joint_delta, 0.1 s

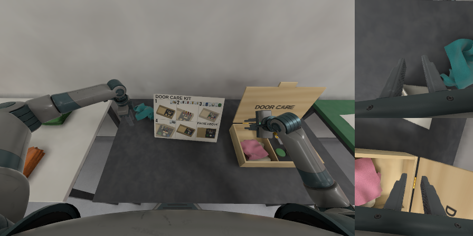R joints 2 42 -1 125 34 -86 114, 552 -408 166, 56 0 -83, 83 0 56, 30. L joints 68 46 -85 95 74 -81 -31, 607 291 123, -1 0 -100, 99 17 -1, 36. Torso joints 852. Base. Head 0 52. Camera 130 0 770, 61 0 -79, 0 -100 0

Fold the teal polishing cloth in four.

L512462498393513515322501 B500500500
